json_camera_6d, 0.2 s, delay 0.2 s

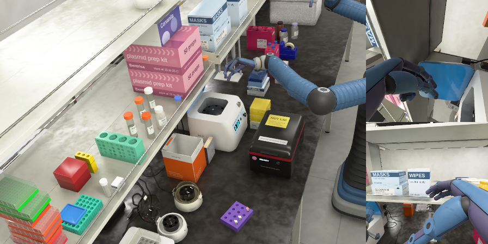R 625 -657 2053, -60 80 8, -75 -59 31, 116, tips 15 -27 139, 23 111 142, 6 111 142, -11 111 137. L 235 -231 2000, -69 72 -1, 72 68 12, 3, tips 15 -33 144, 24 -51 142, 6 -51 142, -9 -31 71. Camera 2231, -14 -78 -61
{"right": {"position": [0.625, -0.657, 2.053], "rotation": [-0.294, -0.131, -0.947, -0.746, -0.588, 0.312], "gripper": 0.116, "thumb": [0.015, -0.027, 0.139], "index": [0.023, 0.111, 0.142], "middle": [0.006, 0.111, 0.142], "ring": [-0.011, 0.111, 0.137]}, "left": {"position": [0.235, -0.231, 2.000], "rotation": [-0.094, -0.082, 0.992, 0.719, 0.684, 0.125], "gripper": 0.003, "thumb": [0.015, -0.033, 0.144], "index": [0.024, -0.051, 0.142], "middle": [0.006, -0.051, 0.142], "ring": [-0.009, -0.031, 0.071]}}

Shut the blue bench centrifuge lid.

{"right": {"position": [0.625, -0.657, 2.053], "rotation": [-0.292, -0.132, -0.947, -0.746, -0.588, 0.312], "gripper": 0.116, "thumb": [0.015, -0.027, 0.139], "index": [0.023, 0.111, 0.142], "middle": [0.006, 0.111, 0.142], "ring": [-0.011, 0.111, 0.137]}, "left": {"position": [0.163, -0.264, 2.059], "rotation": [-0.146, -0.018, 0.989, 0.680, 0.725, 0.114], "gripper": 0.003, "thumb": [0.015, -0.032, 0.144], "index": [0.024, -0.051, 0.142], "middle": [0.006, -0.050, 0.142], "ring": [-0.009, -0.031, 0.071]}}
